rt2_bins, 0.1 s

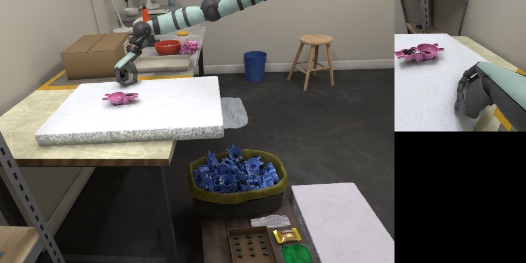R 698 163 765, -17 28 -95, 86 52 0, 0, tips 16 38 108, 21 51 110, 5 44 68, -11 41 60, -27 38 55. Base. Camera 284 1252 1218, 11 -84 -52, -99 -9 -7

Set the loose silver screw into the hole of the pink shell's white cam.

0 128 128 130 128 128 128 255 128 128 128 128 128 128 128 128 128 128 128 128 128 128 128 128 128 128
